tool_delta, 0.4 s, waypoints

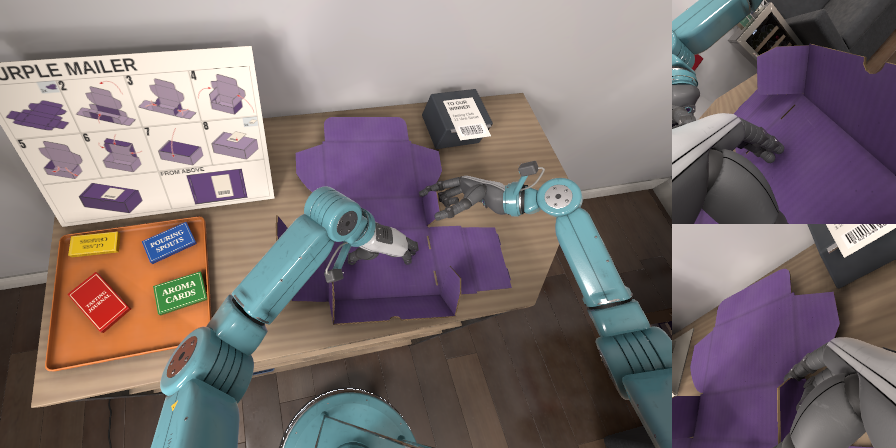R 255 630 339, -91 31 -28, -6 57 82, 55, tips 15 1 125, 17 98 125, 6 43 74. L 147 678 233, 3 100 2, -100 3 -6, 96, tips 16 9 122, 21 -105 124, 4 -106 126. Base. Camera 694, 8 91 41, 100 -8 0

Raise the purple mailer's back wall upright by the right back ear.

R504468502499512496485t500500500i497490500m499500499 L502503513497502499500t503498500i500500500m499503502 B500500500
